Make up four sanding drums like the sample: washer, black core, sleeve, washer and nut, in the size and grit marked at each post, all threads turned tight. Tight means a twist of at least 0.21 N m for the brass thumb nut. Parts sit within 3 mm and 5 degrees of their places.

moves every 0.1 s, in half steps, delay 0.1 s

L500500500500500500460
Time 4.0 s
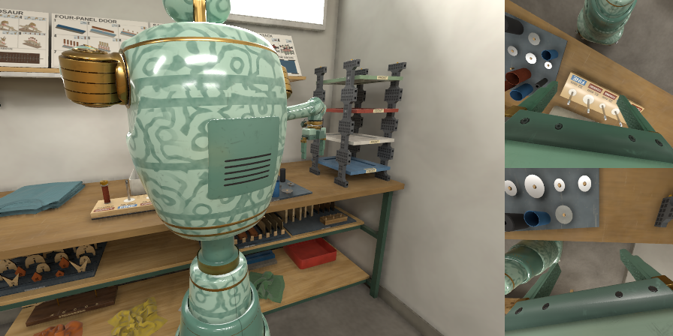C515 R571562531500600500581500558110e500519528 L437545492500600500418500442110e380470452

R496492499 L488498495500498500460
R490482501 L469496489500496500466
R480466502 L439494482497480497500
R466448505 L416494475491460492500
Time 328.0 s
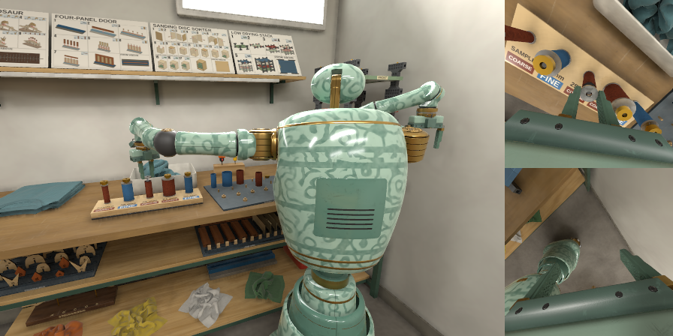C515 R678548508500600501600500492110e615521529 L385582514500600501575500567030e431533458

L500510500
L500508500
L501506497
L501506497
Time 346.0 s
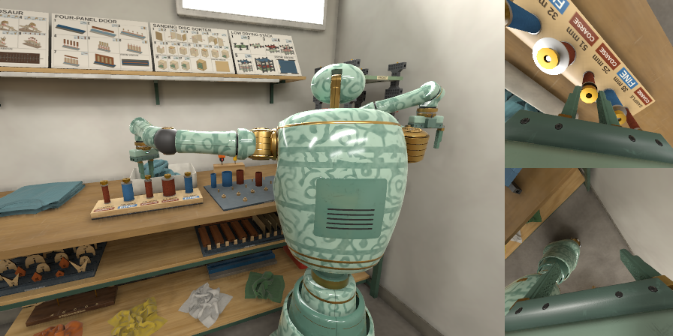C515 R678548508500600501600500492110e615521529 L385582515500600499439499421030e431532459

L500500500500526500500
L500500500500570500500
L500500500500602500500
L500500500500614500500
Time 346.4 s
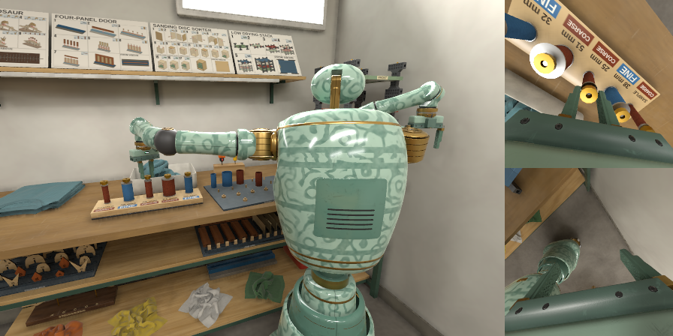C515 R678548508500600501600500492110e615521529 L385582515500600500417499444030e431532459

L500500500500614500500e499500498
L500500500500616500500
L500498500500616500500
L500498500498616501500
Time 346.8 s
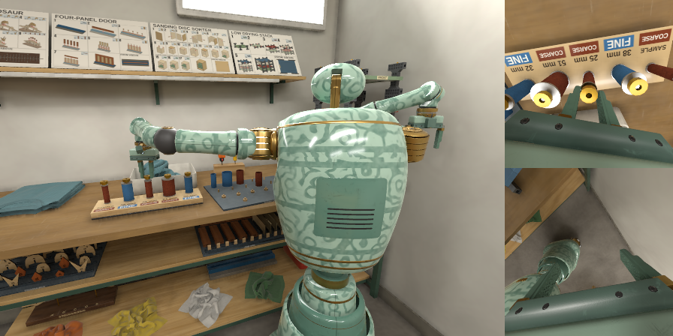C515 R678548508500600501600500492110e615521529 L385582515500600500403500523030e431531458

L500498500498616501500
L500498500500614500500
L498498501500614500500e501498502
L498498501500616500500
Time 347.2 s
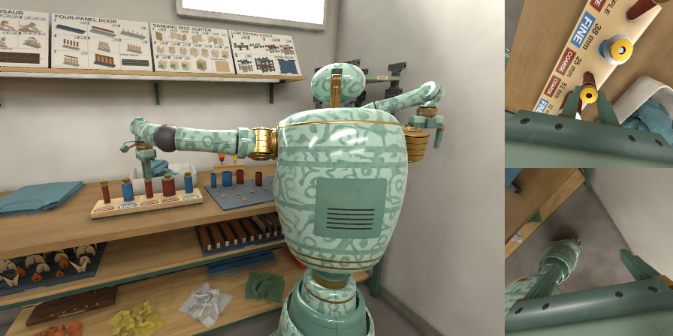C515 R678548508500600501600500492110e615521529 L385582515500600500452500588030e432529458

L498498501500616500500
L498498501501616502500
L498498501501614502500e500496500
L498498501500616500500
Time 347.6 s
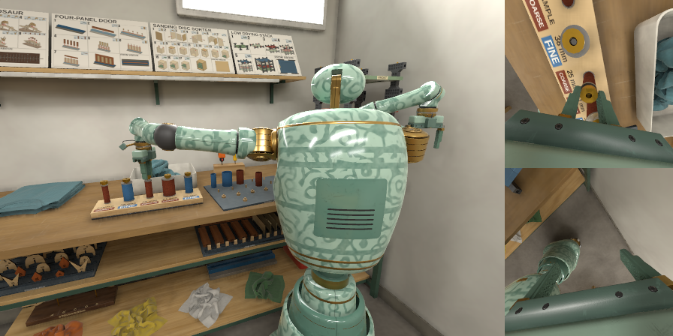C515 R678548508500600501600500492110e615521529 L385582515500600500533500594030e432528458

L499498503500616500500
L499498503501614502500
L499498503501614502500e500496500
L499498503500616500500
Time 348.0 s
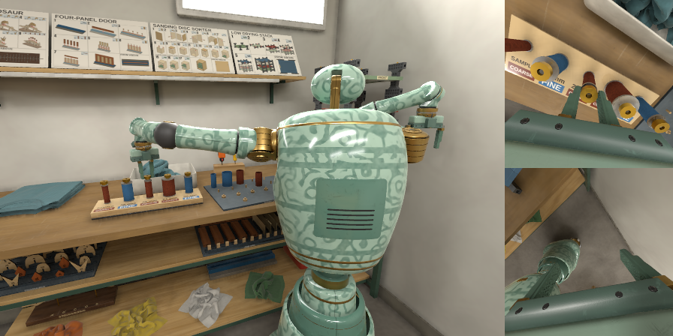C515 R678548508501600501600500492110e615521529 L385582514501600500592500540030e432527459

L499498503500616500500
L499496503500616500500e501498502
L499496503500616500500
L501496502502616499500
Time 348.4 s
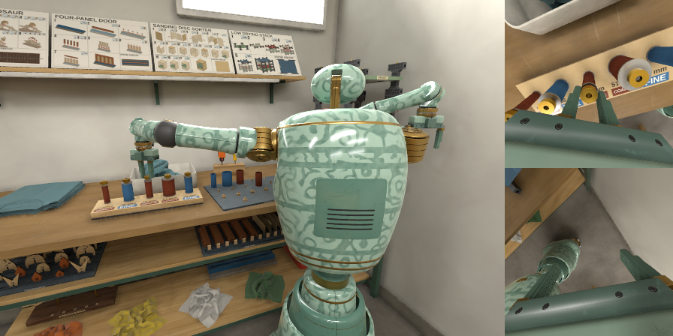C515 R678548508501600501600500492110e615521529 L385582514501600499591499458030e432526459

L501496502502616499500
L501496502500616500500e500498500
L501496502500616500500
L501496502500616500500
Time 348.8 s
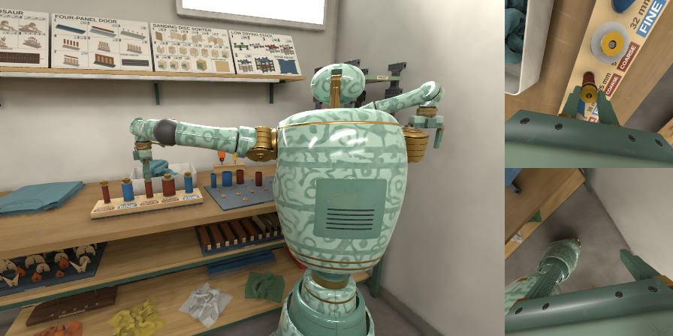C515 R678548508501600501600500492110e615521529 L385582514500600499530499405030e432525459

L501496502500590500500
L501496502500546500500
hold
hold
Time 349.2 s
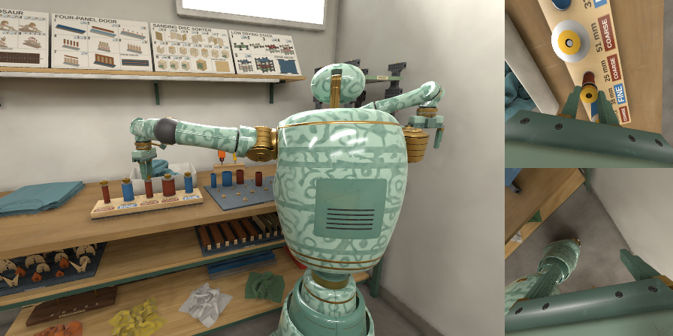C515 R678548508501600501600500492110e615521529 L385582514500600500479500402030e432524459

L500498500500500500500
hold
hold
hold
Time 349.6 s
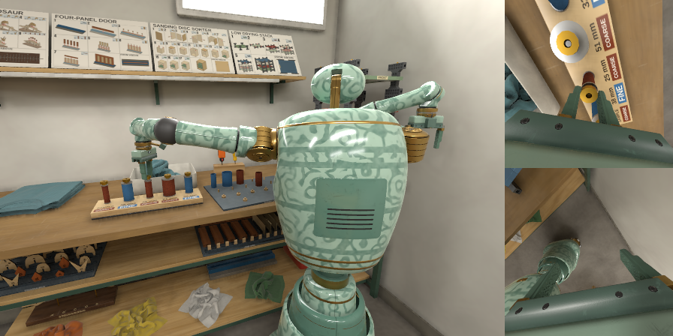C515 R678549508500600501600500492110e615521529 L385582514500600500478500403030e432524459

L500500500500500500500
hold
hold
hold
L500500500500500500500
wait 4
L500500500500500500510
L500500500500500500508
hold
hold
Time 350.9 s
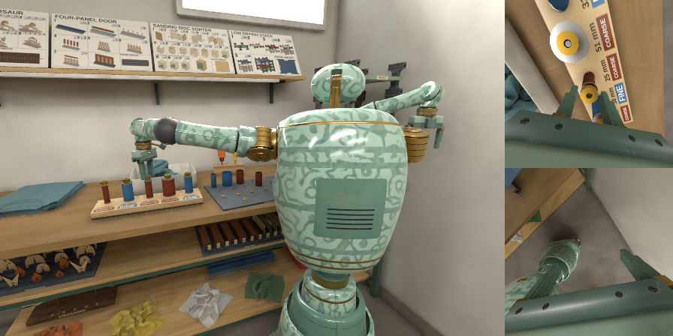C515 R678549508500600501600500492110e615521529 L385582515501600500478500403038e432524459

L499496498501478502500
L500494500501434502500
L501494502500400500500
L500498500502388499500
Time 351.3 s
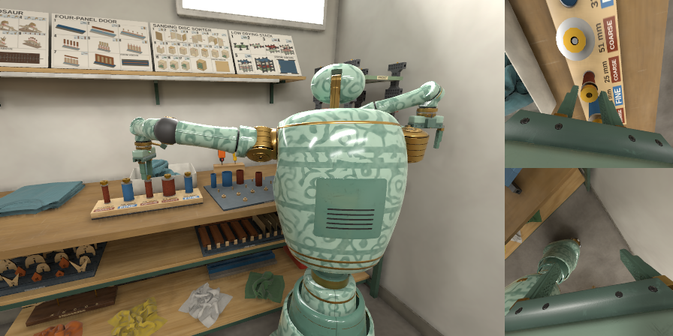C515 R678548508500600501600500492110e615521529 L385582515500600500508500400038e432524460

L500500500503386501500e497512497
L499498498503386501500
L502498499502386499500
L502500499500386500500
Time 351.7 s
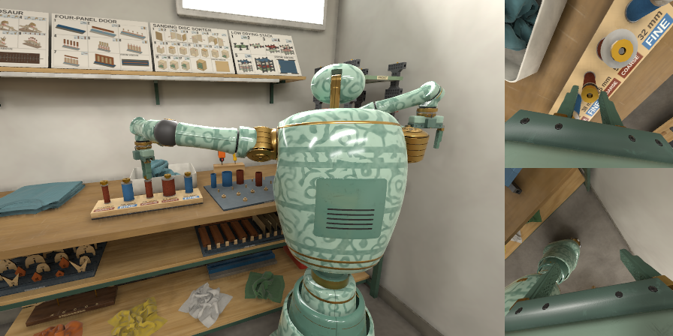C515 R678548508500600501600500492110e615521529 L385582515500600500579500438038e432525459

L502500499500386500500
L500500500502386499500
L499500498502386499500e497512499
L499500498500386500500
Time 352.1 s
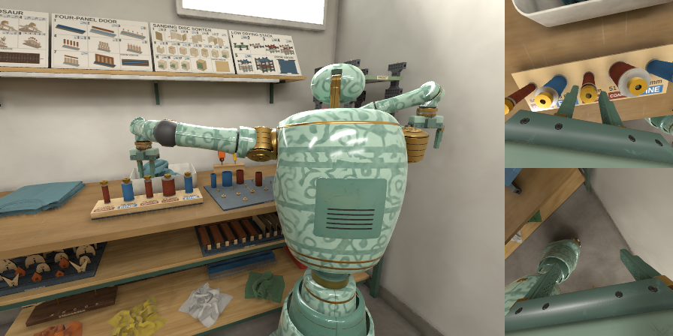C515 R678548508500600501600500492110e615521529 L385582515500600500599500516038e432526459

L500500500500386500500
L500498500500388500500
L502498499500388500500
L501500497500386500500
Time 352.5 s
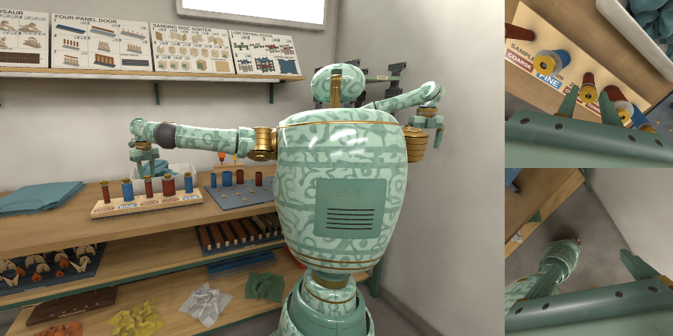C515 R678549508500600501600500492110e615521529 L385582515500600500556500583038e432527459

L499500498501386502500e499510496
L499498498503386501500
L502498499502386499500
L501500497500386500500
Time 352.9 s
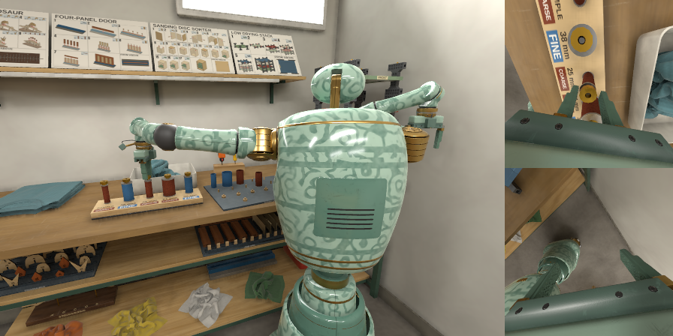C515 R678548508500600501600500492110e615521529 L385582515500600501477499597038e432528458

L500500500500386500500
L500500500500386500500
L500500500502386499500e500510500
L499500498502388499500
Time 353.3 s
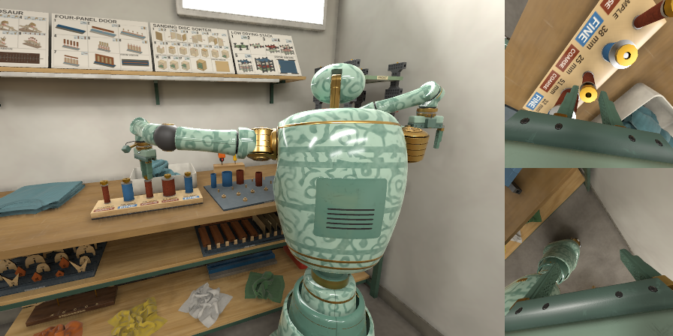C515 R678548508500600501600500492110e615521529 L385582515499600500413500549038e432529458

L501498497502388499500
L501498497500386500500
L500500500500386500500
L500500500500386500500e497514505
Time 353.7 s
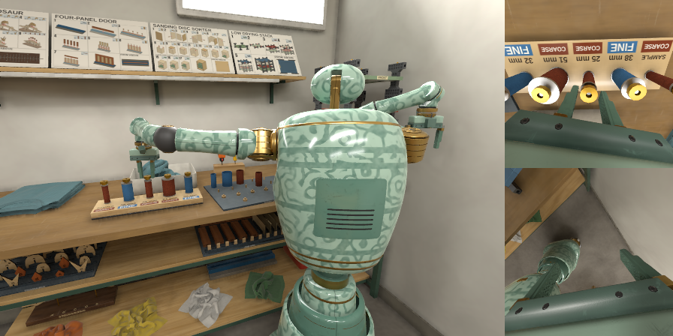C515 R678548508501600501600500492110e615521529 L385582515499600500405499470038e432530458

L500500500502408499484
L502498499502450499500
L501500497
hold
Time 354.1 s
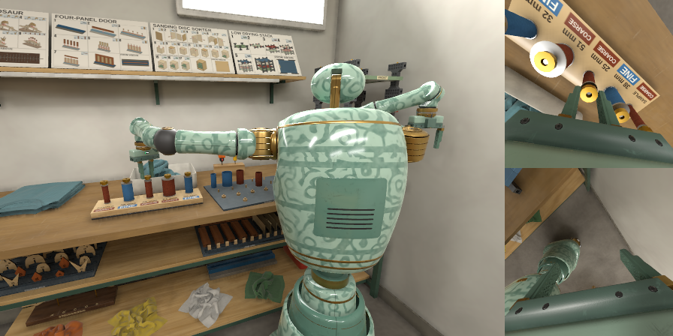C515 R678548508500600501600500492110e615521529 L385582515499600500433500425030e431532458

L502500499500524500500
L502500499500570500500
L502500499497606499500
L501500497498620501500
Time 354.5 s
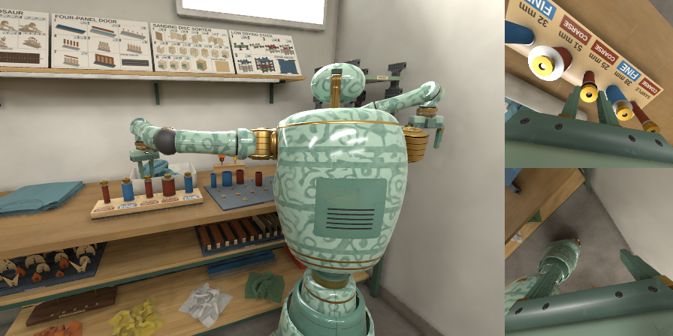C515 R678548508500600501600500492110e615521529 L385582515499600500413500450030e431531458

L501500497500624500500
L499498498498624501500e502496499
L499498498498622501500
L499498498498622501500
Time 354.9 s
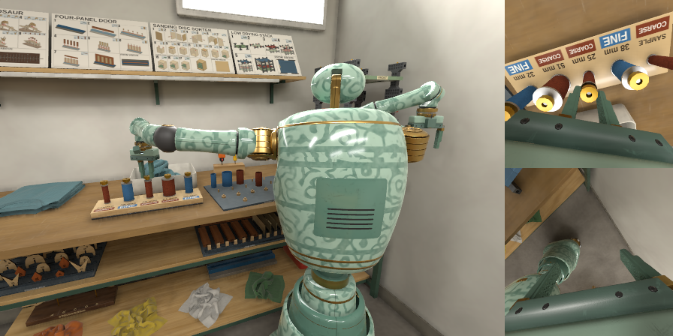C515 R678549508500600501600500492110e615521529 L385582515500600500406500535030e432530458

L499498498500624500500
L497498499500622500500e500498500
L497498499501622502500
L498498501501622502500
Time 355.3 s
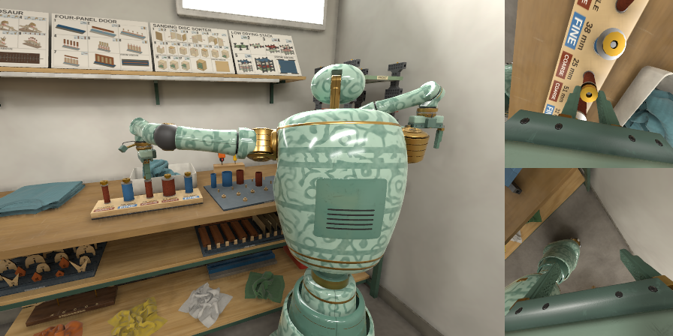C515 R678548508500600501600500492110e615521529 L386582515501600500468500595030e432528458

L498498501499622503500
L498498501501622502500
L498498501500624500500e501500502
L498498501500624500500
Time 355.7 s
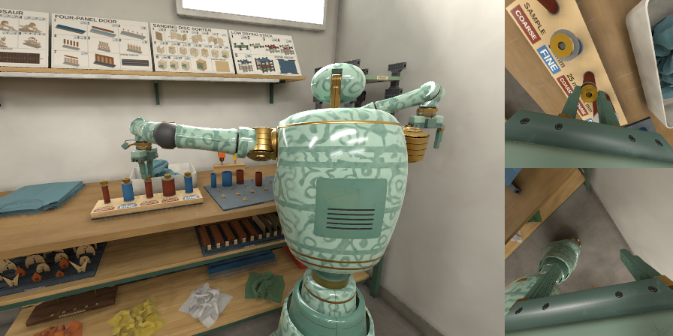C515 R678549508500600501600500492110e615521529 L385582514501600500553499585030e432527458

L499498503501622502500
L499498503501622502500
L499498503500624500500
L499498503500624500500e501498502
